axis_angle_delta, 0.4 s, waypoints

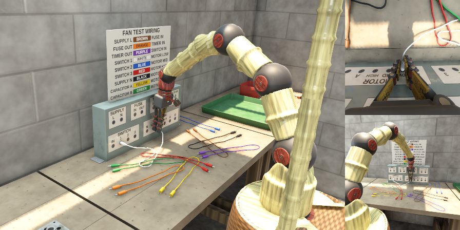R 728 -216 74, 16 1 -99, -3 100 0, 11. Base. Camera -177 928 681, 55 -76 -35, -80 -60 4

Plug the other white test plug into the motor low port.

position: 1.0 0.0 0.4; rotation: -0.29 -0.96 0.00 1.4; gripper: 0.0
base: 0.0 0.0 0.0
